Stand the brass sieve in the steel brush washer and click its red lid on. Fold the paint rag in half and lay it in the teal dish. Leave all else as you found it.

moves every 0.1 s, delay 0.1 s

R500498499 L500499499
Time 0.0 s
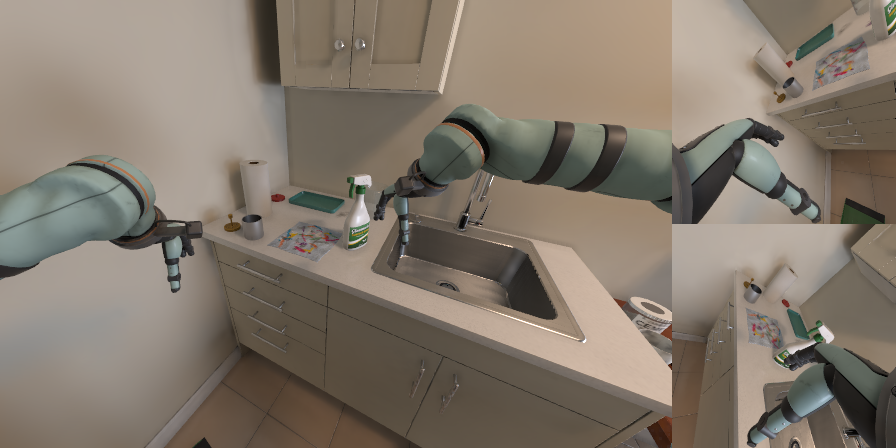C529 R530553346500600500467500594081t513490603i518589604m503590605e603513287 L433568328500600500533500406081t513510603i518411604m503410605e389546257 E480521

B503500497
L500498498 B511502488
B522503476
B532504464
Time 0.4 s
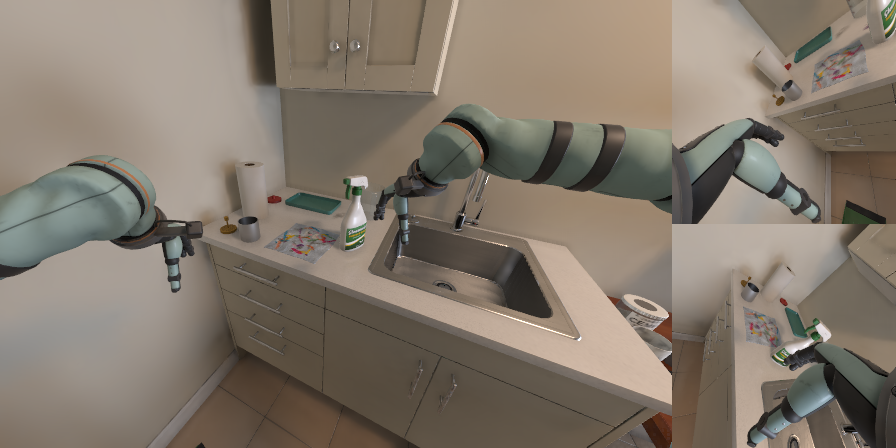C528 R530552347500600500467500594081t513490603i518589604m503590605e602513290 L433568329500600500533500406081t513510603i518411604m503410605e388547259 E480521

B541505455
B549506447
B554506441
B557506436
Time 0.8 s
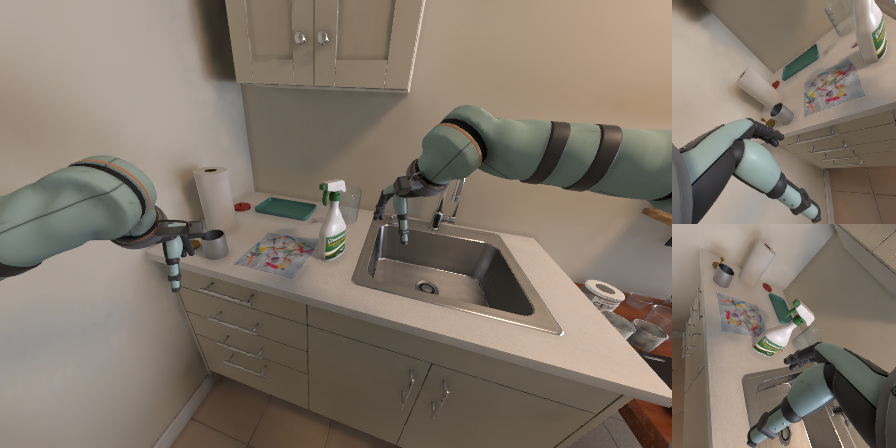C529 R530553347500600500467500594081t513490603i518589604m503590605e603513287 L433569328500600500533500406081t513510603i518411604m503410605e389546252 E480521

R502498497 B559506434
B559506435
B556506438
B552506443
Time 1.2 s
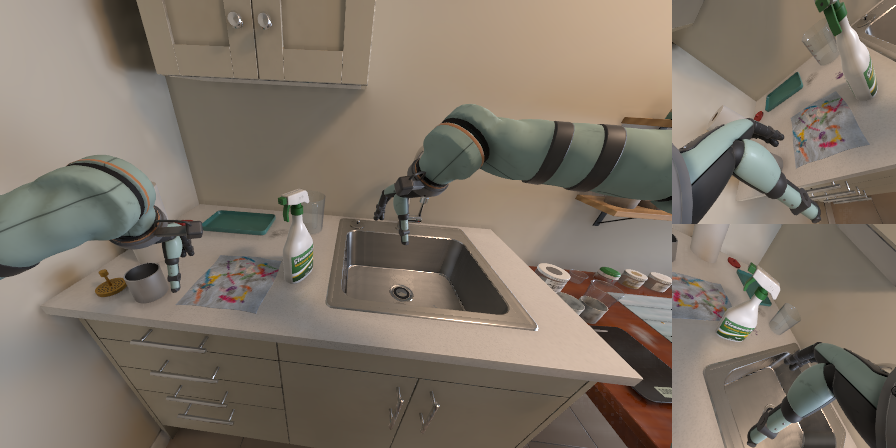C529 R530553346500600500467500594081t513490603i518589604m503590605e604513286 L433568328500600500533500406081t513510603i518411604m503410605e389546251 E480521

B546506449
B537505458
B527503469
B518502481
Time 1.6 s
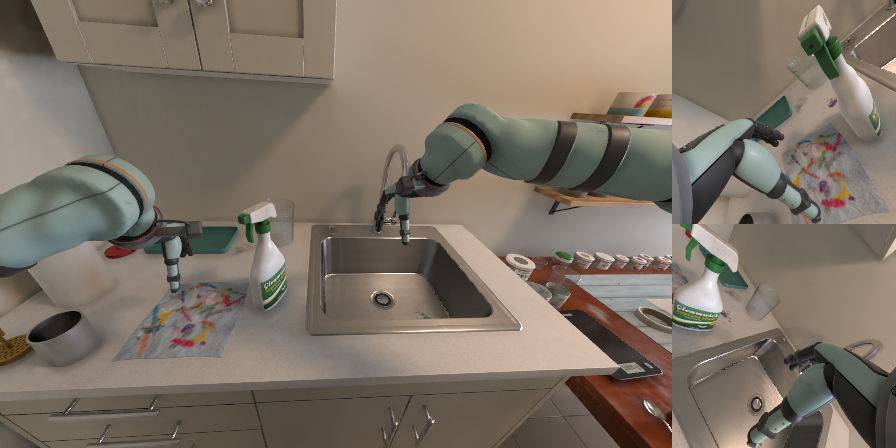C529 R531553345500600499467501594081t513490603i518589604m503590605e605513285 L434568327500600499533499406081t513510603i518411604m503410605e389546255 E480521

B507501492
hold
hold
hold
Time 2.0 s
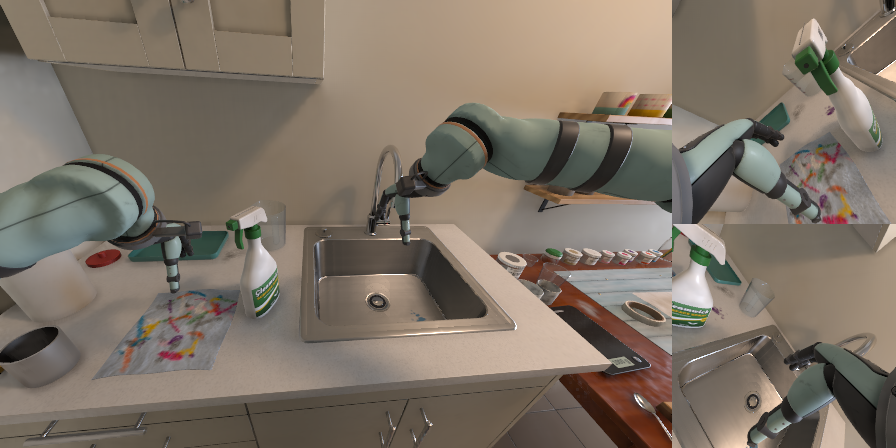C529 R531552345500600500467500594081t513490603i518589604m503590605e604513286 L433568327500600500533500406081t513510603i518411604m503410605e388546256 E480521

hold
hold
hold
L500498498
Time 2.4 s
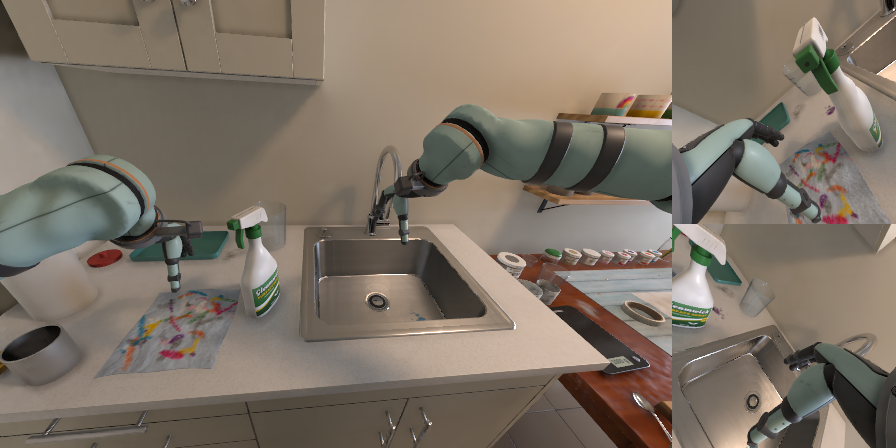C529 R530553346500600499467501594081t513490603i518589604m503590605e604513287 L433568328500600500533500406081t513510603i518411604m503410605e389546256 E480521

hold
hold
E502500
E516502
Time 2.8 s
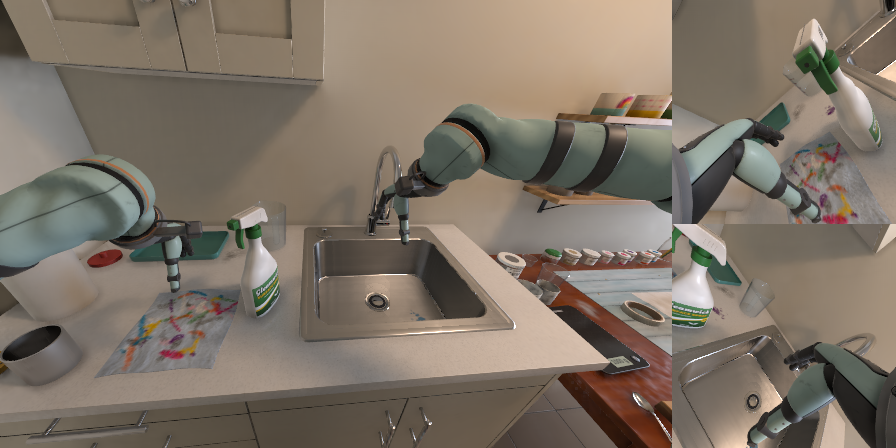C529 R531553346500600500467500594081t513490603i518589604m503590605e604513287 L433568328500600500533500406081t513510603i518411604m503410605e389546257 E480521

E542504
E574508
E605511
E630513
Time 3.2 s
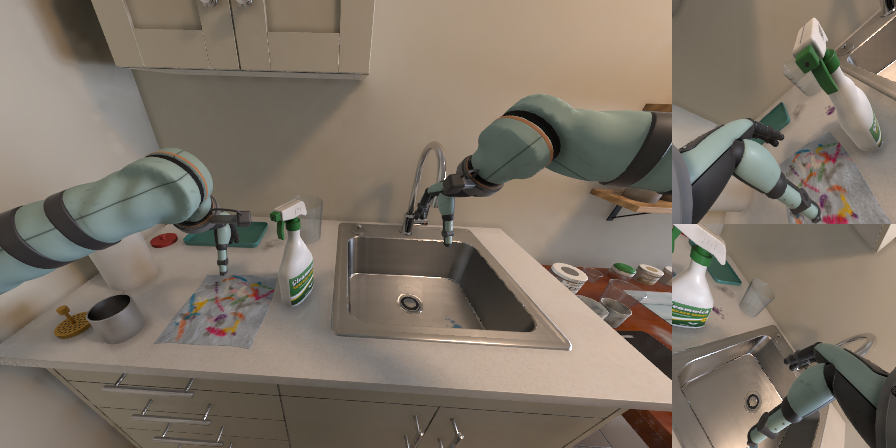C531 R561552334500600500493500600081t513490603i518589604m503590605e616512258 L463567342500600500507500400081t513510603i518411604m503410605e401545285 E496523

E644514
E645515
E635514
E614512
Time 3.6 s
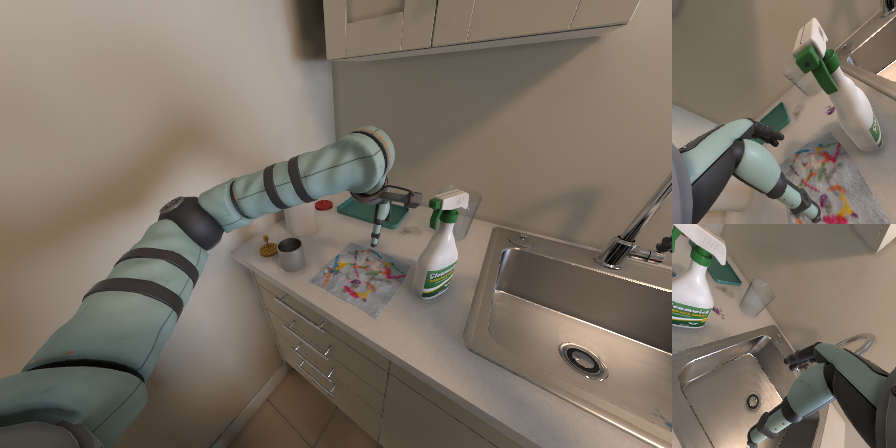C533 R609551287500600500546500589081t513490603i518589604m503590605e617511193 L529566345500600500455500411081t513510603i518411604m503410605e447544328 E527526

E583508
E548505
hold
hold
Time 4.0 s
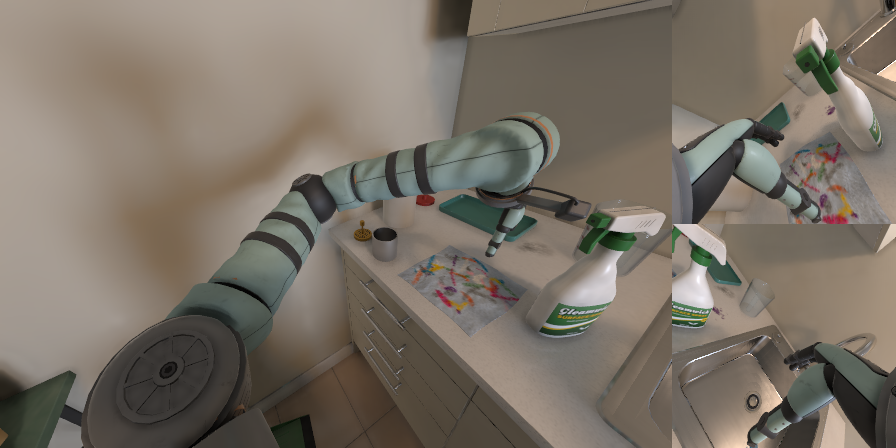C533 R624551246500600500573500568081t513490603i518589604m503590605e599511155 L569566328500600500427500432081t513510603i518411604m503410605e486544340 E547528

hold
hold
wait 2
L491502511t500497501i500503501m500503500
L482506523t500492501i500509501m500509500
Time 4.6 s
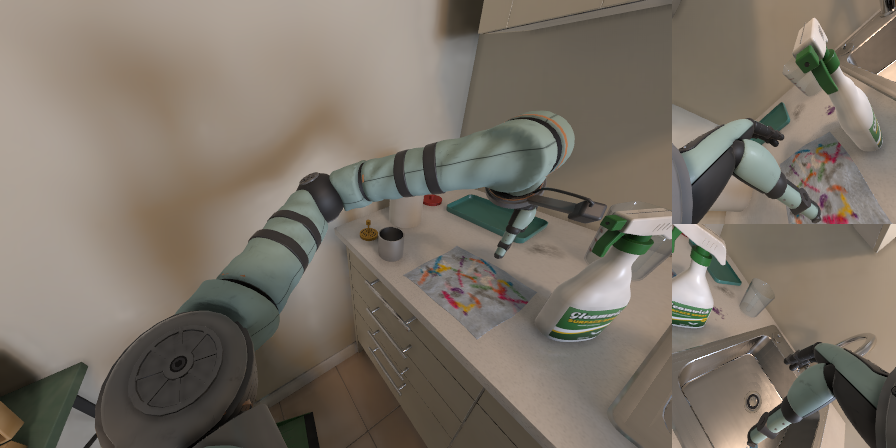C533 R624551244500600500574500567081t513490603i518589604m503590605e598511154 L570566327500600500426500433081t513510603i518411604m503410605e487544340 E548528

L474509534t500488501i500511501m500512500
L469510540t500488500i500512500m500512500
L468510543t500489500i500511500m500512500
L468509543t500489500i500511500m500512500
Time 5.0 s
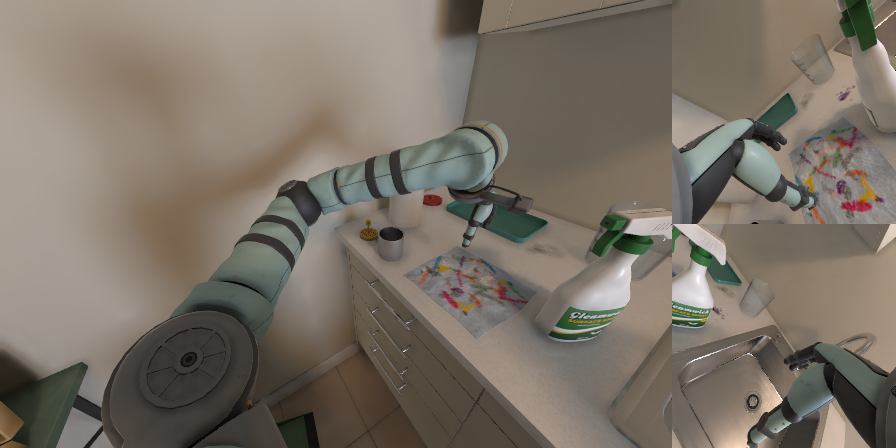C533 R624551244500600500574500567081t513490603i518589604m503590605e598511154 L559571343500600500426500433062t513498605i518424605m503423605e470550345 E548528

L468508542500499500500t500495500i500502500m500502500
L468509542t501484498i500509499m500504499e469511500
L469509542t500497500i500503500m500504500
L469509543t500493500i500506500m500504500
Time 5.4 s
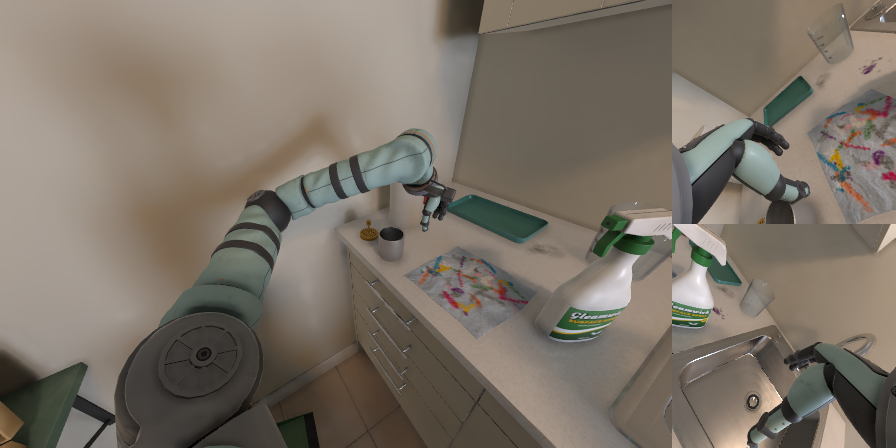C533 R624551244500600500574500567081t513490603i518589604m503590605e598511154 L545576362500600499426500433042t513486604i518433605m503430605e455554345 E548528

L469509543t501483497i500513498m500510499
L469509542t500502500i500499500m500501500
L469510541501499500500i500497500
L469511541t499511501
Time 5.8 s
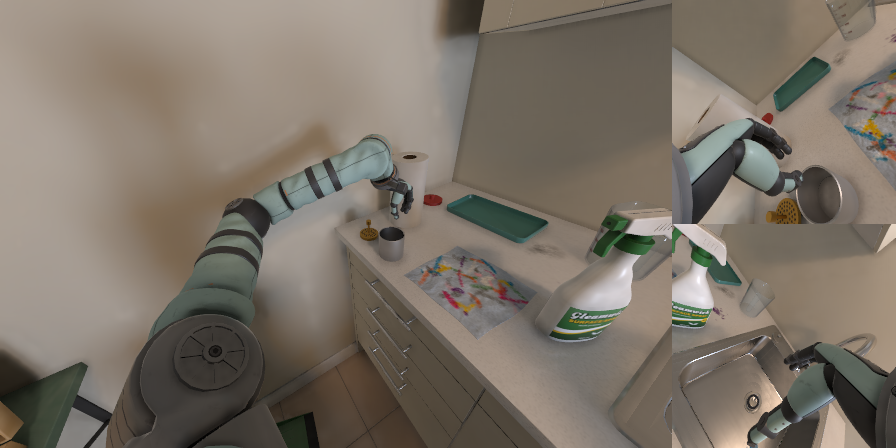C533 R624551244500600500574500567081t513490603i518589604m503590605e598511153 L533580379500600499426499433024t514476603i518442604m504438605e447555344 E548528

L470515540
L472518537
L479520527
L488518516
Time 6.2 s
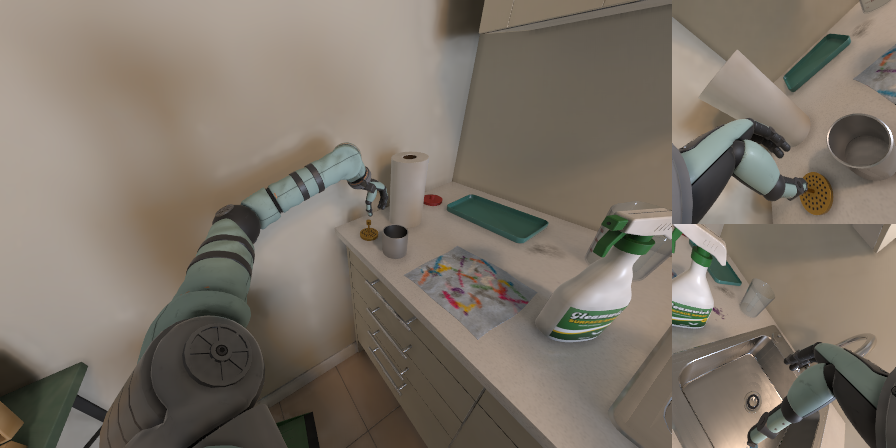C533 R624551244500600500574500567081t513490603i518589604m503590605e598511154 L520587397500600499427500432040t513487604i518435605m503434605e442558343 E548528

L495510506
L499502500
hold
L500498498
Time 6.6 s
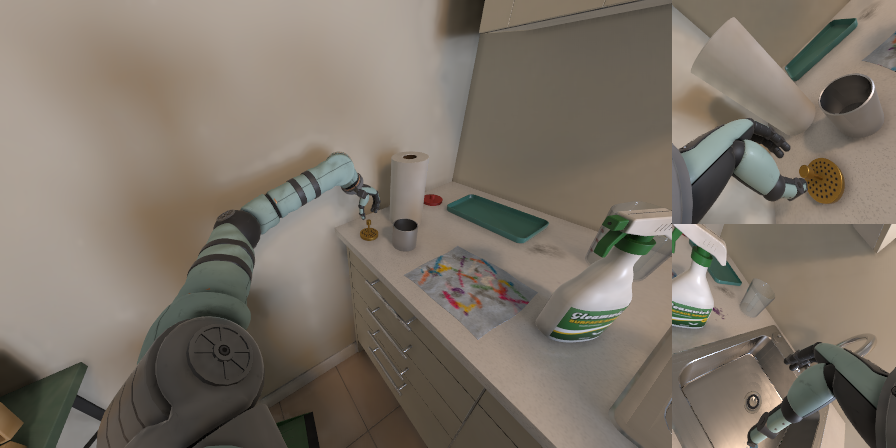C533 R624551244500600500574500567081t513490603i518589604m503590605e598511153 L517592402500600500427500432040t513487604i518435605m503434605e442560342 E548528

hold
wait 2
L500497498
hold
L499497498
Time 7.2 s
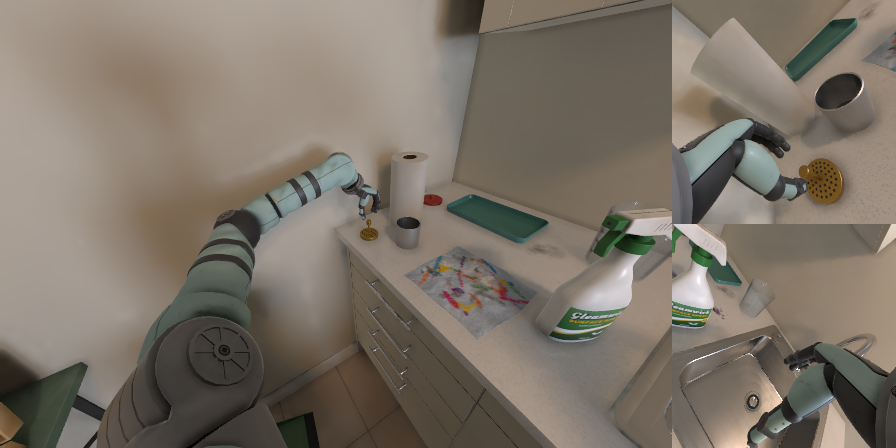C533 R624551244500600500574500567081t513490603i518589604m503590605e598511153 L517592402500600500427500432040t513487604i518435605m503434605e442560342 E548528

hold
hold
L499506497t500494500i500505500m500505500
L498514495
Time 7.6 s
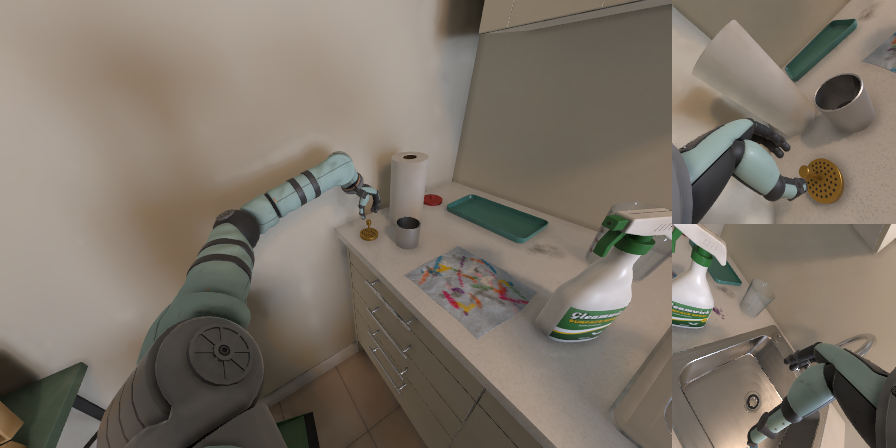C533 R624551244500600500574500567081t513490603i518589604m503590605e598511154 L517592402500600500427500432040t513487604i518435605m503434605e441560342 E548528

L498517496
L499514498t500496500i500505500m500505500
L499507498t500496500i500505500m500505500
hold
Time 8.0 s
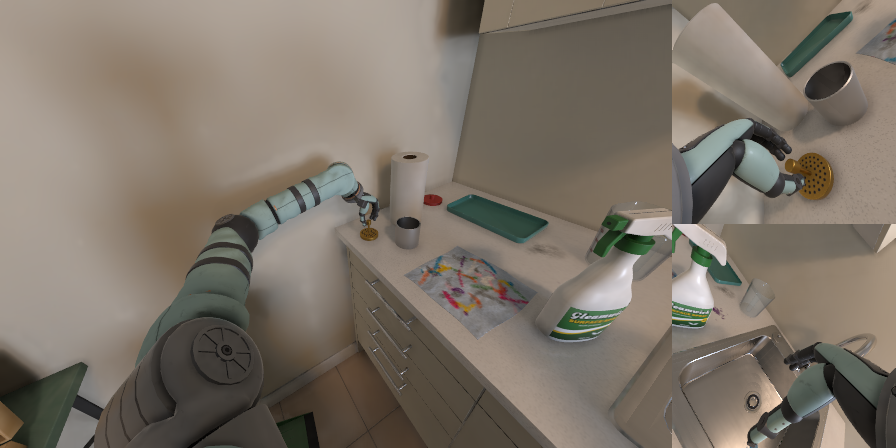C533 R624551244500600500574500567081t513490603i518589604m503590605e598511154 L517599401500600500427500432029t513481604i518440605m504440605e440562342 E548528

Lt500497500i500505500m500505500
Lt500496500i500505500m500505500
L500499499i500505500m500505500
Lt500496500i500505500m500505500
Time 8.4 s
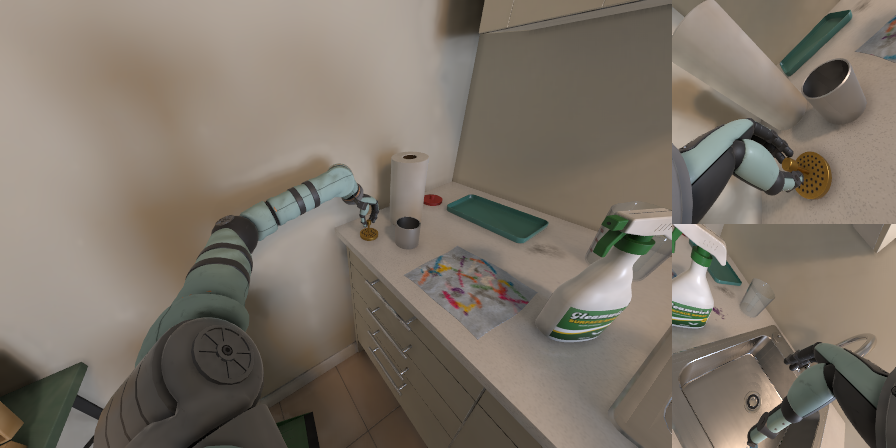C533 R624551244500600500574500567081t513490603i518589604m503590605e598511154 L517600400500600500427500432019t513478604i518446605m504446605e440563342 E548528

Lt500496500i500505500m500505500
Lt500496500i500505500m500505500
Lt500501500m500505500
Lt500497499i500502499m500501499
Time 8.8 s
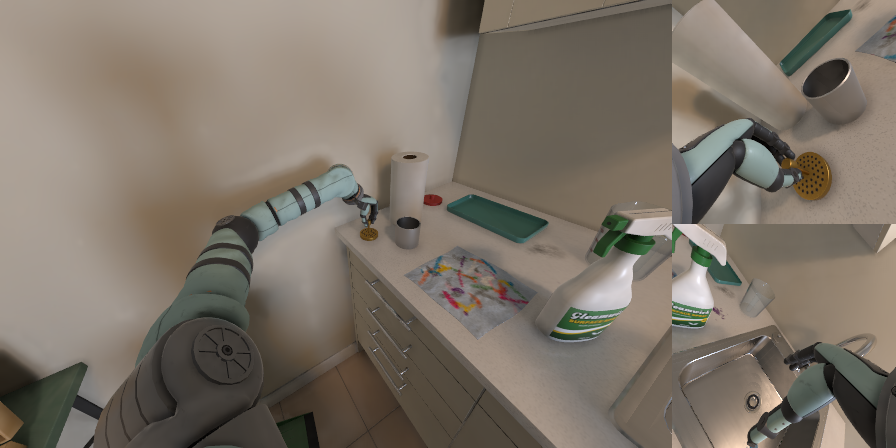C533 R624551244500600500574500567081t513490603i518589604m503590605e598511154 L517600400500600500427500432011t513475605i518451606m504451606e440563342 E548528

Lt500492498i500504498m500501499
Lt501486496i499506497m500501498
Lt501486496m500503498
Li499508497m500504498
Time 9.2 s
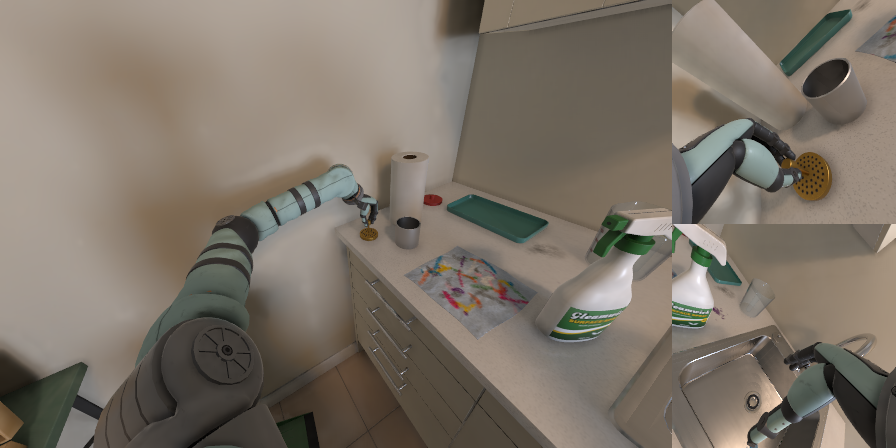C533 R624551244500600500574500567081t513490603i518589604m503590605e598511154 L517600400500600500427500432009t513474604i518452605m503451605e440563342 E548528

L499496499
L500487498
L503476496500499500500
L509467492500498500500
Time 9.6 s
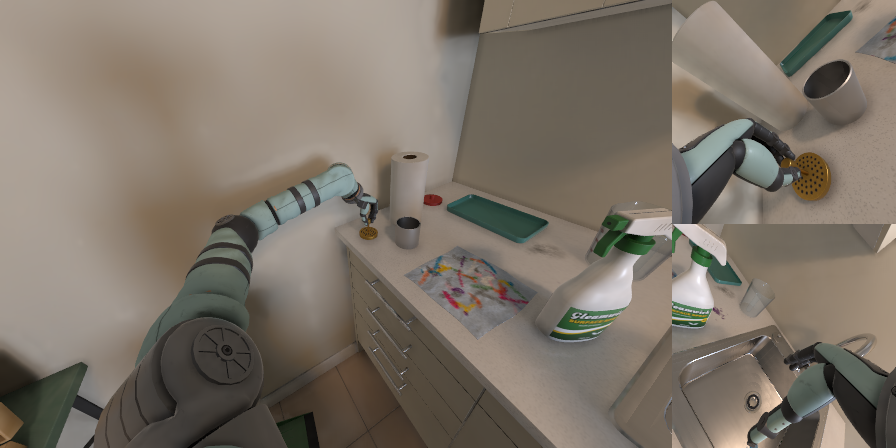C533 R624551244500600500574500567081t513490603i518589604m503590605e598511153 L517596400500600500427500432009t513473604i517452605m503451605e441561342 E548528

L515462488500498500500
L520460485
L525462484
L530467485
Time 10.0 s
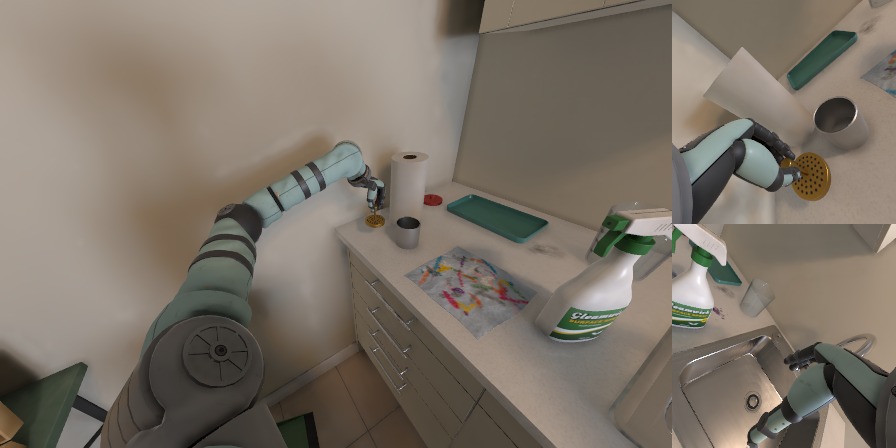C533 R624551244500600500574500567081t513490603i518589604m503590605e598511154 L524581395500600500428500430009t513473604i517452605m503451605e447555344 E548528

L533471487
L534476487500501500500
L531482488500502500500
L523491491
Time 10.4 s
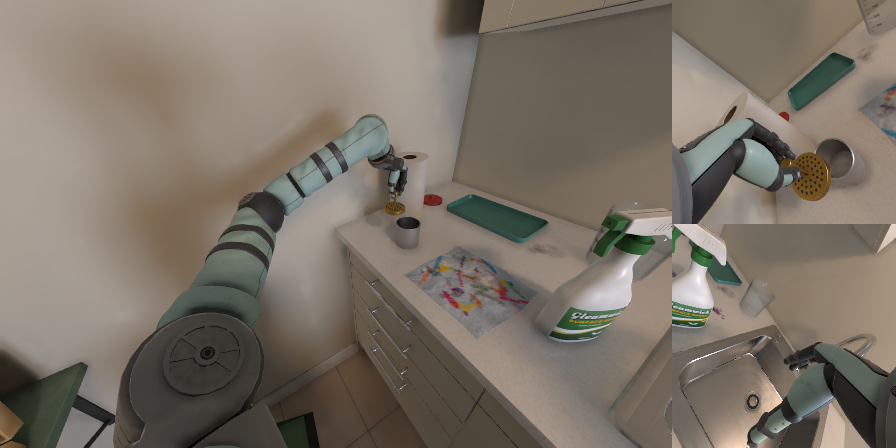C533 R624551244500600500574500567081t513490603i518589604m503590605e598511154 L537570390499600500428499431009t513473604i517452605m503451605e458552345 E548528

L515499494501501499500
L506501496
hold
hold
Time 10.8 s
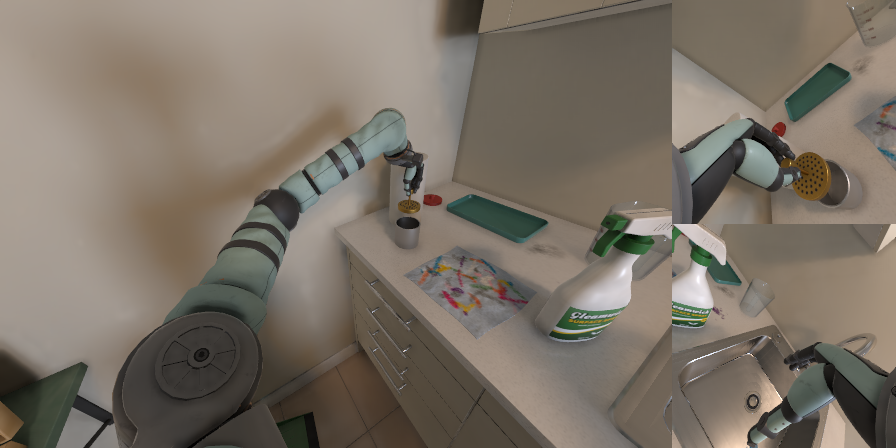C533 R624551244500600500574500567081t513490603i518589604m503590605e598511153 L545569388500600500427500432009t513473604i517452605m503451605e464552345 E548528

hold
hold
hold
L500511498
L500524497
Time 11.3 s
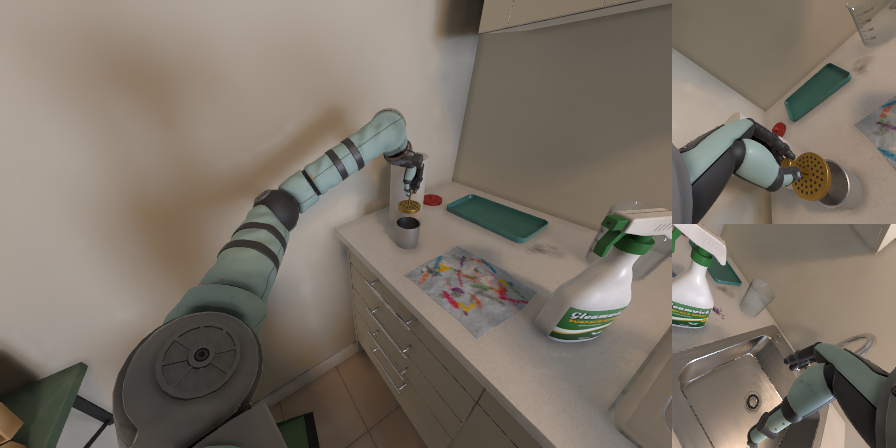C533 R624551244500600500574500567081t513490603i518589604m503590605e598511153 L545570388500600500427500432009t513473604i517452605m503451605e464552345 E548528

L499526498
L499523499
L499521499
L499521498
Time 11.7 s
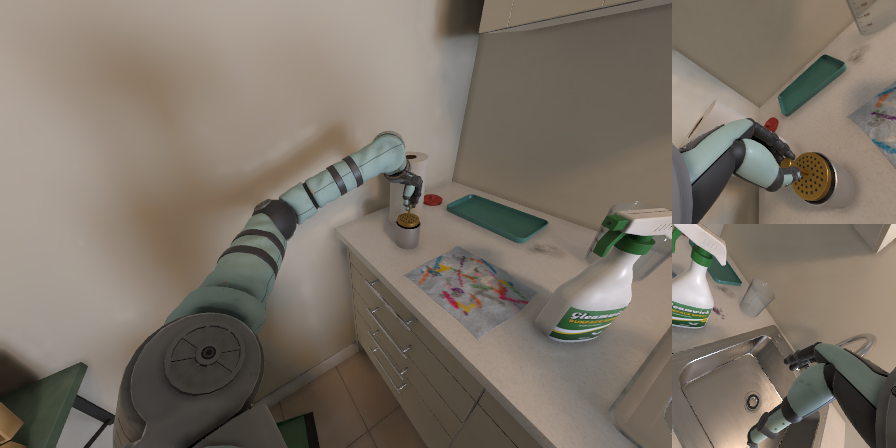C533 R624551244500600500574500567081t513490603i518589604m503590605e598511153 L545582387500600500427500432009t513473604i517452605m503451605e461557345 E548528

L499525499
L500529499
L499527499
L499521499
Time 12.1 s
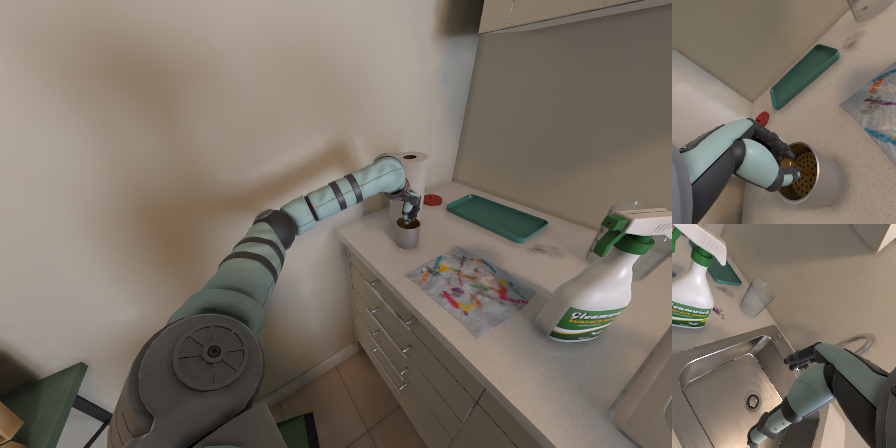C533 R624551244500600500574500567081t513490603i518589604m503590605e598511153 L545595387500600500427500432009t513473604i517452605m503451605e459564344 E548528

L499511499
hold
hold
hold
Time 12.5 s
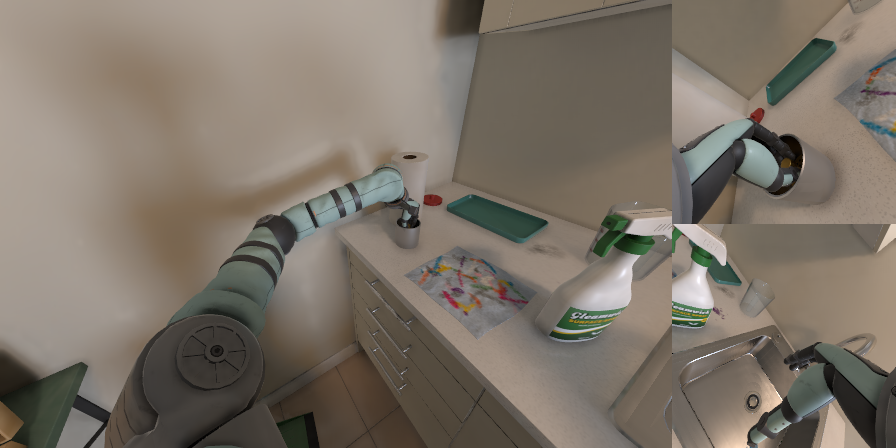C533 R624551244500600500574500567081t513490603i518589604m503590605e598511154 L545598387500600500427500432009t513473604i517452605m503452605e459566344 E548528

Lt500491497i500506498m500503499
L500497499t500497499i500502499m500501499
L500492499t500501500i500499500m500499500
L500485499t500501500i500498500m500498500
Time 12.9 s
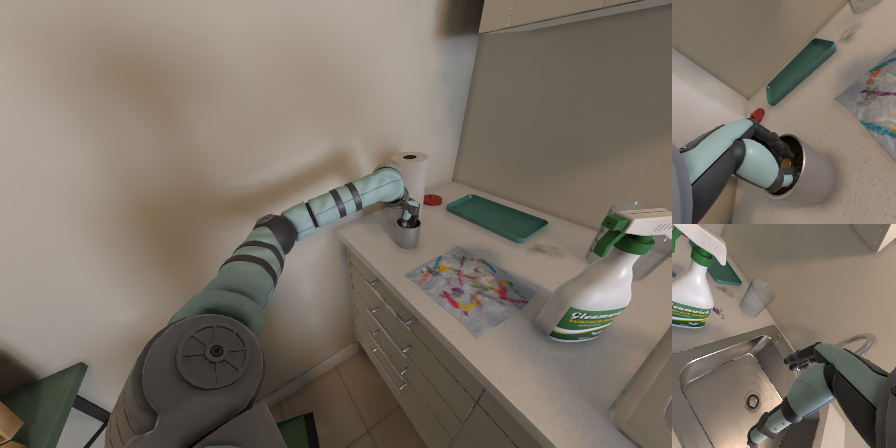C533 R624551244500600500574500567081t513490603i518589604m503590605e598511153 L545597387500600500427500432010t513474604i518451605m503451605e459565344 E548528

L499476499t500502500i500498500m500498500
L499471499t500502500i500498500m500497500
L499472499t500506500i500493500m500493500
L499478499t500505500i500492500m500493500
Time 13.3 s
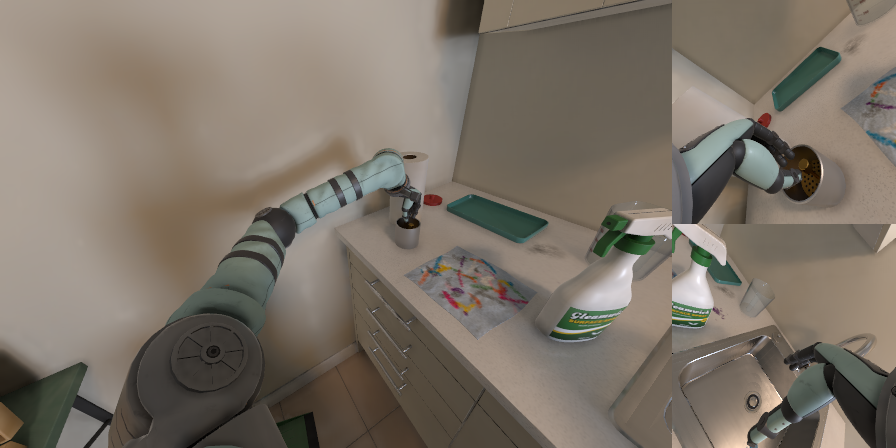C533 R624551244500600500574500567081t513490603i518589604m503590605e598511153 L545588387500600500427500432014t513476604i518449605m503449605e460562345 E548528

L499488499m500494500
Lt500501500
hold
hold
L499498499
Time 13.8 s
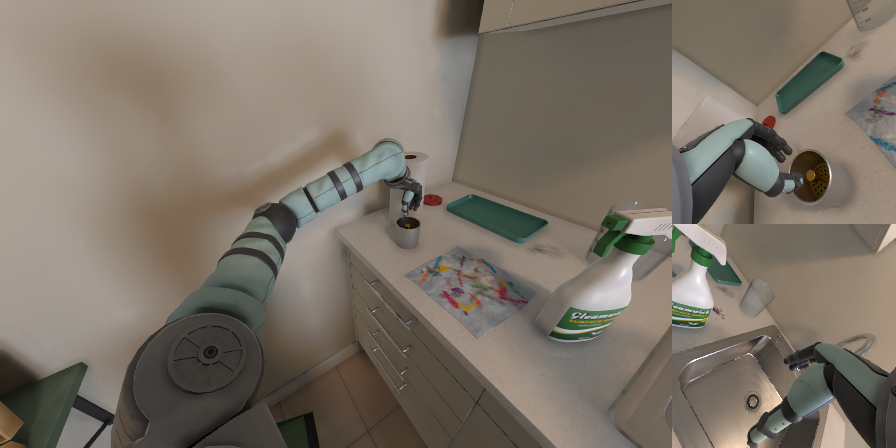C533 R624551244500600500574500567081t513490603i518589604m503590605e598511153 L545584387500600500427500432026t512480604i518442605m503442605e461559345 E548528

Lm501500500
hold
L499498499
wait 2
B503502496
B513508486
B526515472
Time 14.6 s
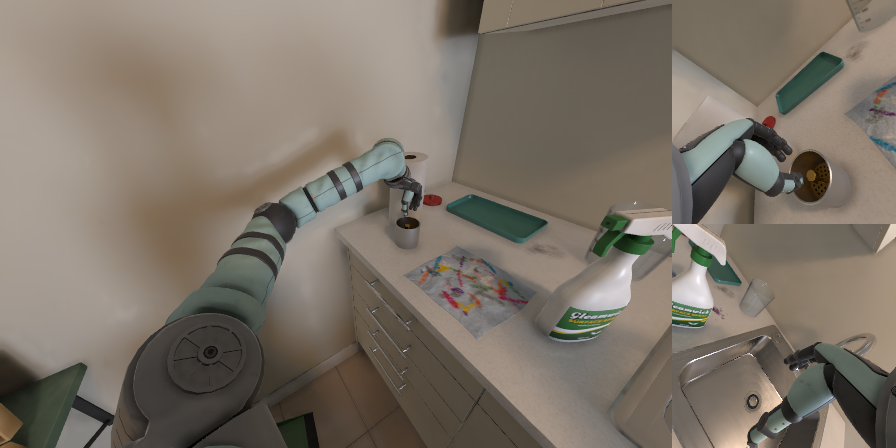C533 R624551244500600500574500567081t513490603i518589604m503590605e598511154 L545584388500600500427500432026t512480604i518441605m504441605e461559345 E548528

B538521460
B546525452
B548526449
B545525452
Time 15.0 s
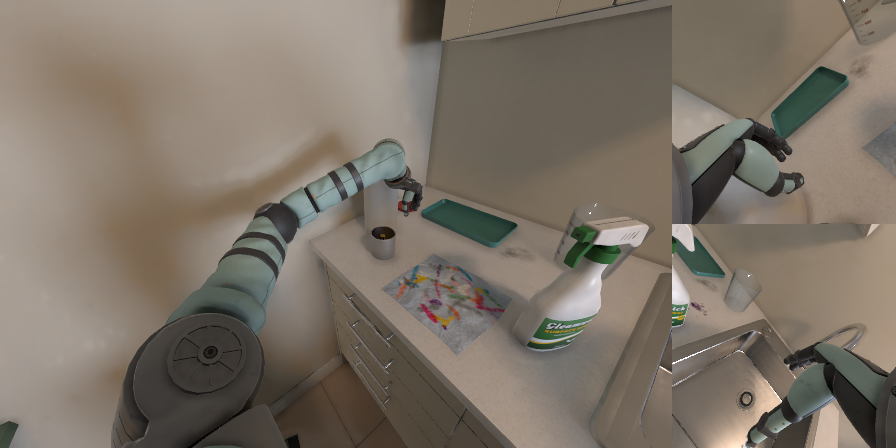C533 R625551244500600500574500567081t513490603i518589604m503590605e599511155 L545584388500600500427500432026t512480604i518441605m504441605e462559346 E548528

B537521460
B525514472
B511506487
hold
